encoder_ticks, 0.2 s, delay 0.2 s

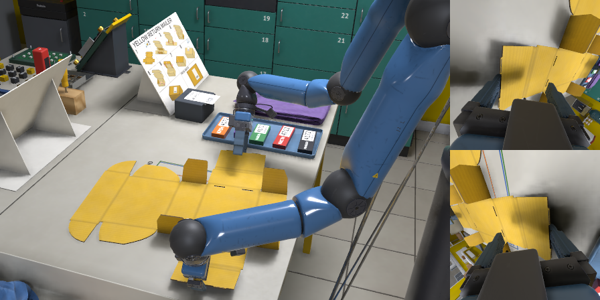R joints 23 12 73 32 -99 -22, 471 -256 44, 0 58 -82, 0 -82 -58, 94. L joints 23 13 72 32 -99 -22, 473 255 44, 0 -58 -82, 0 -82 58, 94. Torso joints 815. Base. Camera 285 1116 877, 14 -85 -51, -98 -18 2
2313,2186,2876,2416,925,1797,94,2311,2192,2867,2416,924,1794,94,815,0,0,2048

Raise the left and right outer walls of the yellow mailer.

2309,2167,2940,2467,892,1861,94,2306,2169,2940,2465,895,1858,94,815,0,0,2048
